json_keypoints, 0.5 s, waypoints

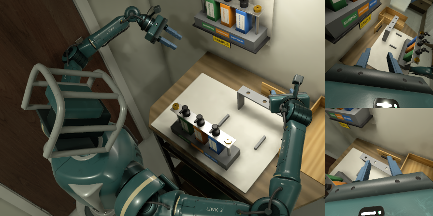R 617 -254 289, 59 57 -57, 69 -72 0, 48. L 583 225 290, 32 -75 -58, -92 -39 0, 48. Base. Camera -3 -583 1203, 28 53 -80, 71 -67 -20
{"right": {"points": [545.8, -322.1, 357.8, 593.3, -229.3, 289.3, 640.4, -278.4, 289.2]}, "left": {"points": [544.5, 315.5, 359.1, 551.8, 211.8, 290.1, 614.2, 238.5, 290.1]}, "base": [0.0, 0.0, 0.000]}

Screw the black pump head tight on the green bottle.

{"done": true}
